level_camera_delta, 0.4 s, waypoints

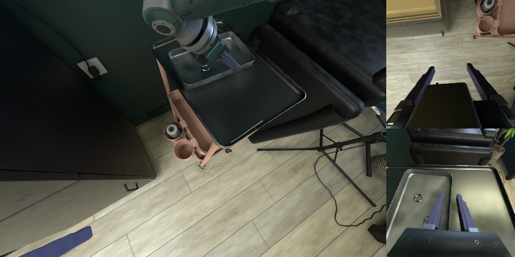R 109 266 300, 65 70 31, 43 0 -90, 28. L -204 236 -102, 0 100 0, 87 0 49, 80. Camera 1078, 0 93 36, 100 0 0

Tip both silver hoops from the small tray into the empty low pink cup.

R512528504500500501500 L500499500
